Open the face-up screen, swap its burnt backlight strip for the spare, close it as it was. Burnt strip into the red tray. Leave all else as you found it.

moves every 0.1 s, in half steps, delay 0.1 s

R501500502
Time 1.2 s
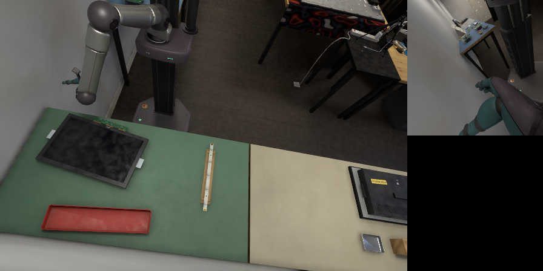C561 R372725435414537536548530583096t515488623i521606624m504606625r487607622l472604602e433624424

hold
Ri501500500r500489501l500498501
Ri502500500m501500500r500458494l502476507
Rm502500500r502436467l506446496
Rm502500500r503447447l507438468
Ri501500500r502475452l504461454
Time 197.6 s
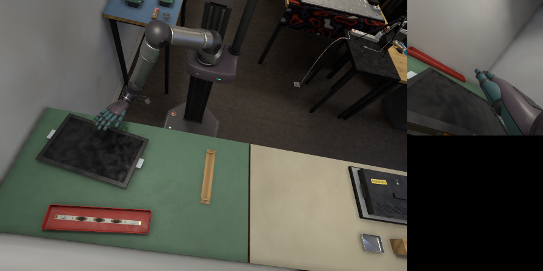C561 R426741382473578444465438430029t555604574i527643597m505653602r483645597l460623585e478637430

R453466641499490503500
R458470626499492503500
R467474602
R477480575500496500500
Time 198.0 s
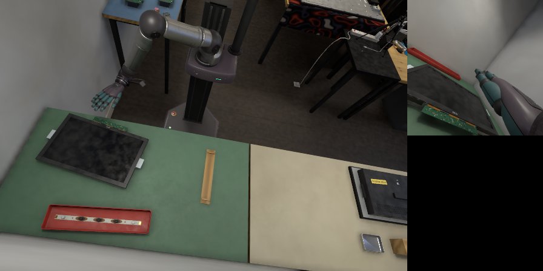C561 R419736403475577441469436429029t555604574i527643597m505653602r483645597l460623585e472635440

R486488547500496500500
hold
hold
hold
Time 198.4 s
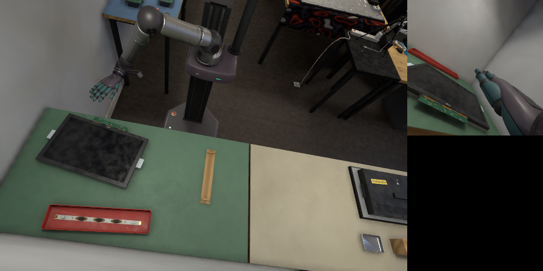C561 R416734413476577441471436429029t555604574i527643597m505653602r483645597l460623585e470635445

hold
hold
hold
R503498501
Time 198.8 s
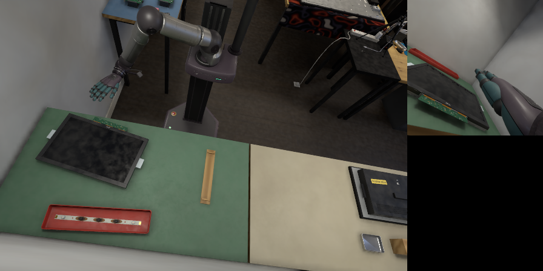C561 R415734413476577441471436429029t555604574i527643597m505653602r483645597l460623585e470635445

hold
hold
hold
hold
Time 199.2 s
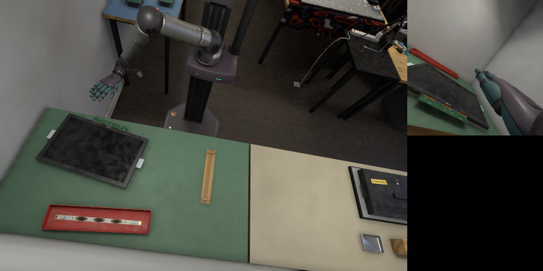C561 R415734413476577441471436429029t555604574i527643597m505653602r483645597l460623585e470635445

done
